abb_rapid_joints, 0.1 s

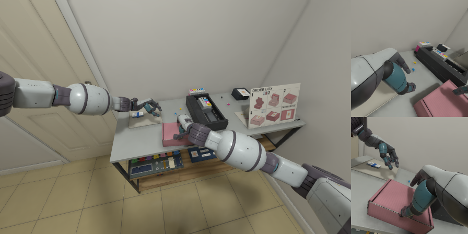R joints 51 41 -63 123 6 -66 73, 626 -24 123, 29 23 -93, 95 7 31, 56, tips 21 5 153, 21 108 155, 9 54 93. L joints 108 41 -133 85 32 14 119, 780 122 125, -13 -72 -68, -98 17 0, 22, tips 22 -29 153, 23 -87 155, 9 -55 93. Torso joints 538. Base. Head 0 45. Camera 150 0 699, 71 0 -70, 0 -100 0
T_ROB_R: MoveAbsJ [50.6,41.3,-62.6,123.2,5.5,-66.5,72.9], vmax, fine, tool0;
T_ROB_R: g_MoveTo 56.2;
T_ROB_R: Set_thumb [21.2,4.5,153.0];
T_ROB_R: Set_index [21.2,108.1,154.8];
T_ROB_R: Set_middle [8.5,54.1,92.8];
T_ROB_L: MoveAbsJ [108.2,41.3,-132.9,85.0,31.6,13.6,119.0], vmax, fine, tool0;
T_ROB_L: g_MoveTo 21.6;
T_ROB_L: Set_thumb [21.5,-28.5,153.2];
T_ROB_L: Set_index [22.7,-86.6,154.6];
T_ROB_L: Set_middle [8.6,-54.5,93.0];
Set_torso [538.3];
Set_base [0.0,0.0,0.0];
Set_head [-0.1,44.7];

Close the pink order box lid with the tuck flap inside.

T_ROB_R: MoveAbsJ [44.2,45.9,-61.9,127.0,-8.5,-60.6,77.9], vmax, fine, tool0;
T_ROB_R: g_MoveTo 53.9;
T_ROB_R: Set_thumb [21.3,7.2,153.3];
T_ROB_R: Set_index [21.8,108.4,154.8];
T_ROB_R: Set_middle [8.5,54.1,92.9];
T_ROB_L: MoveAbsJ [108.1,41.2,-133.0,84.9,31.6,13.7,119.0], vmax, fine, tool0;
T_ROB_L: g_MoveTo 21.4;
T_ROB_L: Set_thumb [21.5,-28.3,153.2];
T_ROB_L: Set_index [22.6,-86.7,154.5];
T_ROB_L: Set_middle [8.6,-54.7,92.5];
Set_base [0.0,-0.2,0.0];
